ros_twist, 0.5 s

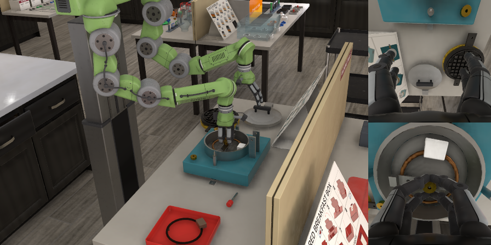R 457 38 109, 0 0 -100, 18 -98 0, 0, tips 19 -5 146, 18 6 145, -18 6 146, -18 -6 146. L 458 268 201, 0 0 -100, -100 0 0, 126, tips 18 74 146, 18 -74 147, -18 -74 146, -18 74 146. Base. Camera 1077 -1464 1092, -42 77 -48, 89 44 -7

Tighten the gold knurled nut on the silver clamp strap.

right_twist: {linear: {x: 0.001, y: 0.001, z: 0.000}, angular: {x: 0.00, y: 0.00, z: -2.17}}
right_gripper: {position: 0.000}
right_thumb: {thumb_x: -0.001, thumb_y: 0.034, thumb_z: -0.033}
right_index: {index_x: 0.000, index_y: -0.041, index_z: -0.049}
right_middle: {middle_x: 0.000, middle_y: -0.041, middle_z: -0.052}
right_ring: {ring_x: 0.000, ring_y: 0.041, ring_z: -0.053}
left_twist: {linear: {x: 0.000, y: 0.000, z: 0.000}, angular: {x: 0.00, y: 0.00, z: 0.00}}
left_gripper: {position: 0.126}
left_thumb: {thumb_x: 0.000, thumb_y: 0.000, thumb_z: 0.000}
left_index: {index_x: 0.000, index_y: 0.000, index_z: 0.000}
left_middle: {middle_x: 0.000, middle_y: 0.000, middle_z: 0.000}
left_ring: {ring_x: 0.000, ring_y: 0.000, ring_z: 0.000}
cmd_vel: {linear: {x: 0.000, y: 0.000}, angular: {z: 0.000}}
